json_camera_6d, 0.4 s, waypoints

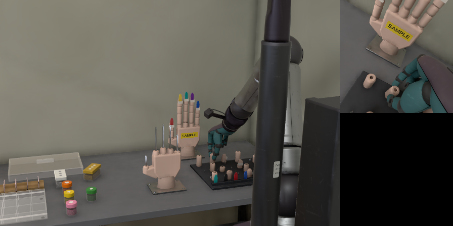R 151 149 1613, -17 96 21, -30 -26 92, 6, tips 15 31 124, 16 60 125, 6 44 72, -10 40 64, -21 39 58. Camera 616, 1 -96 -27
{"arm": {"position": [0.151, 0.149, 1.613], "rotation": [-0.939, -0.094, -0.330, -0.297, -0.257, 0.920], "gripper": 0.006, "thumb": [0.015, 0.031, 0.124], "index": [0.016, 0.060, 0.125], "middle": [0.006, 0.044, 0.072], "ring": [-0.010, 0.040, 0.064], "little": [-0.021, 0.039, 0.058]}}

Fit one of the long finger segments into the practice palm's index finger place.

{"arm": {"position": [0.138, 0.107, 1.587], "rotation": [-0.940, -0.092, -0.330, -0.297, -0.260, 0.919], "gripper": 0.000, "thumb": [0.016, 0.039, 0.122], "index": [0.017, 0.053, 0.123], "middle": [0.006, 0.044, 0.068], "ring": [-0.010, 0.040, 0.059], "little": [-0.020, 0.040, 0.055]}}
